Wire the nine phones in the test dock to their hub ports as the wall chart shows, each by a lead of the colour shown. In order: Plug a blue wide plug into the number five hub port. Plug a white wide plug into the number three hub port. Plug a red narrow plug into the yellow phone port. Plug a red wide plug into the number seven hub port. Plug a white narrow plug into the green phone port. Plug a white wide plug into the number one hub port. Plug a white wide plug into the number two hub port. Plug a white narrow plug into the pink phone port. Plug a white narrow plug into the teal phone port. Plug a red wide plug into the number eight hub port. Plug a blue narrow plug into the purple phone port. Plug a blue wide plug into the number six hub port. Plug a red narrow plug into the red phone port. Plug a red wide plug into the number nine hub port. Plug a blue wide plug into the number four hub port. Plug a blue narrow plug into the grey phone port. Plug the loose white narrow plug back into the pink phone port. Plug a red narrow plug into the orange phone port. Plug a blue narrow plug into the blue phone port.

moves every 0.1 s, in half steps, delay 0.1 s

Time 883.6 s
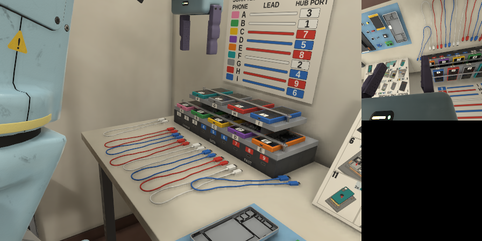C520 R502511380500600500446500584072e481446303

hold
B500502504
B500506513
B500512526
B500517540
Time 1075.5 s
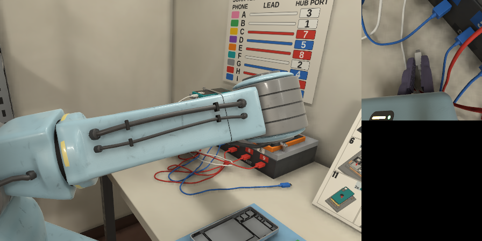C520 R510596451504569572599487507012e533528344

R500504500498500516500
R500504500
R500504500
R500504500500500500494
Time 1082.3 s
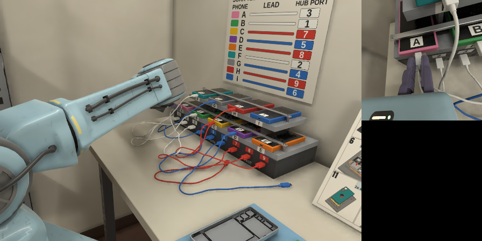C520 R500578500573548548555500416011e489532402

hold
hold
R494496497
R481482492
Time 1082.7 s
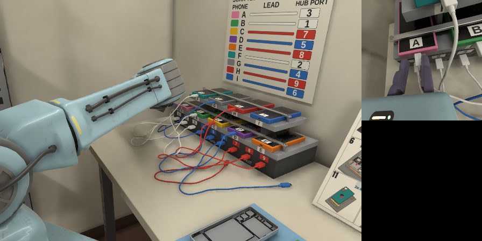C520 R500578500574548547554500416024e489532402

R466466482500498502500
R451454474498498504500
R450454460495500507500
R457462440493498511500e523448473
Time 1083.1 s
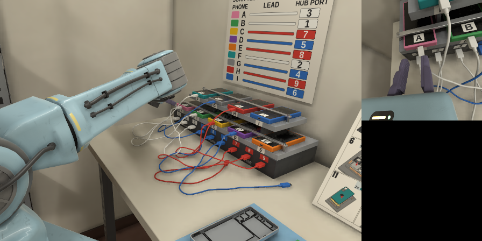C520 R495573497573549548555500416024e489526400

R481474423490496513500e546452455
R518494414493492509500e568462438
R547512411495490505500e579474425
R560520406496490503500e582486417
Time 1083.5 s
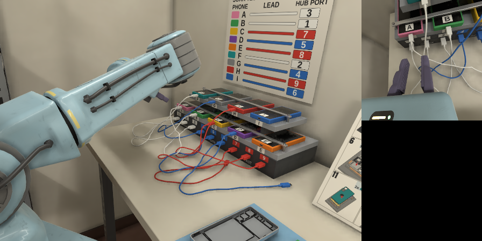C520 R489566481567557548558500419024e498515391

R560520406496490503500e579492413
R560520406496490503500e576494406
R560520406498488504500e570498402
R560520406498488504500e565502395
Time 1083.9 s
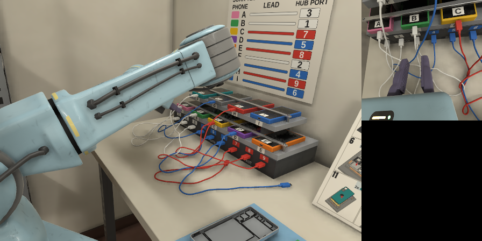C520 R501570461561560551565499424024e515513372

R560518406496488503500e559504390
R557518408496490503500e554510388
R558518406496490503500e548514381
R560520406496488503500e541516376
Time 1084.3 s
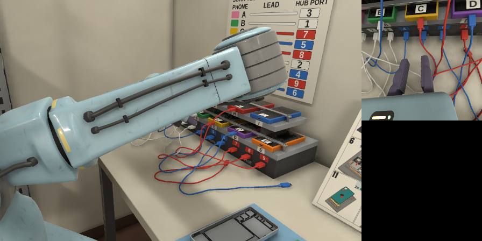C520 R513574441555563555571499430024e528514349

R557518408498488504500e531516373
R557518408498490504500e521516376
R550516417498490504500e512516387
R540514434498492502500e505512408
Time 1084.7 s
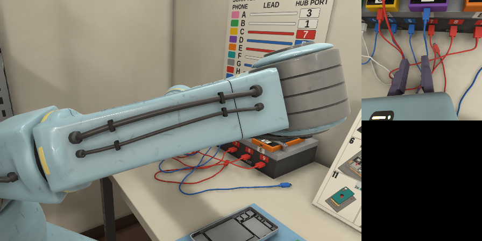C520 R526578421548566558577500436024e535518322

R527510457498494502500e499508443
R512504481
hold
hold
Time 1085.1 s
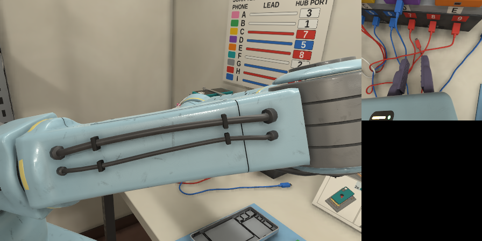C520 R531580410544567559580500440024e535519308

hold
R510508515500494500482
R521514531500486500500
R525520541500480500500
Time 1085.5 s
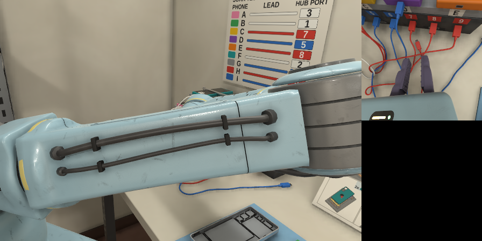C520 R533581413543567561582500442016e536520308

R525520543500478500500e506526515
R524528537500484500500e506530519
R519532528500492500500e506530521
R511534524500496500500e506534519
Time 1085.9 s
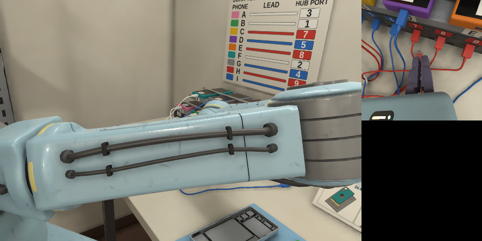C520 R538587421534567565588500453003e537525312

R508536517e507540511
R505534509e505538505
R500528502500500500509e502524504
R498516500e502514500
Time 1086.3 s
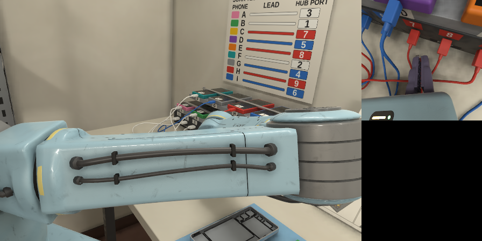C520 R540594424534568566589500454003e538533315

R498506500500500500512e500504502
R498502500e500500502
R496506500e500506502
R496502500
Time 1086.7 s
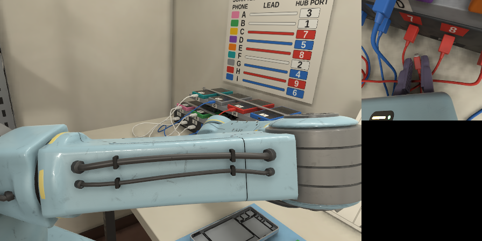C520 R539596424534568566589500454017e538535315

R496508498
R498510498
R498508498
hold
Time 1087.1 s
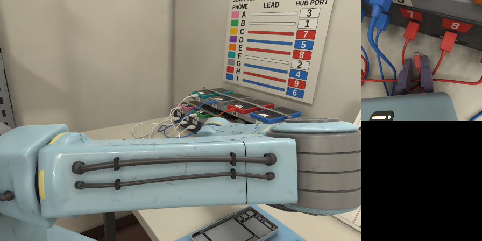C520 R539597424534568566589500454017e538536315

hold
hold
R498502500500500500489
R498498502
R498482502
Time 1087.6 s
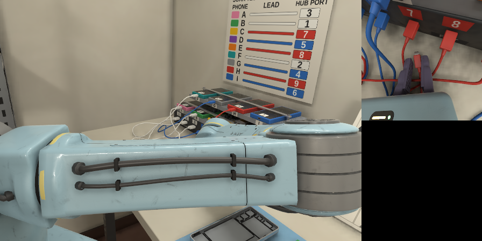C520 R538597424534567566589500454014e538537315

R498464502
R500452500500502500500
R502448496500506500500e495456495
R510446483500516500500
